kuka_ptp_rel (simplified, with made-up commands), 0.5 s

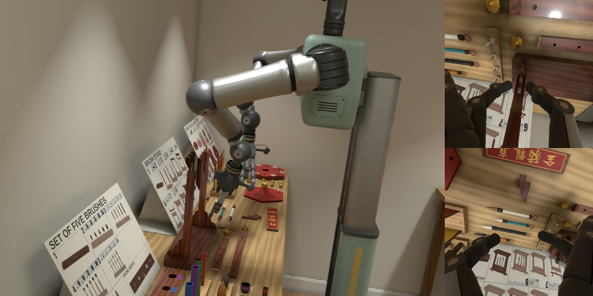R joints 83 55 -125 131 -57 -31 50, 314 -246 175, 4 2 -100, -31 95 0, 58, tips 0 -38 136, 23 100 131, 0 37 137, -23 102 129. L joints 74 6 -122 106 -56 -41 96, 369 -28 120, 27 -12 -96, 1 99 -12, 21, tips 0 20 145, 23 -103 129, 0 -18 146, -23 -98 133. Torso joints 927. Base. Camera 158 1508 743, 13 -96 -25, -98 -16 9

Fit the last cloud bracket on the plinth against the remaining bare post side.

R: PTP_REL {A1 -19.32, A2 -0.55, A3 1.42, A4 -9.06, A5 14.14, A6 -7.69, A7 4.64}
L: PTP_REL {A1 -0.08, A2 0.03, A3 -0.10, A4 -0.20, A5 0.28, A6 0.04, A7 -0.28}
L: GRIP(20.8)
L: SET_ring({ring_x 0.0, ring_y -0.3, ring_z -0.1})
SET_torso({t1 1.0})
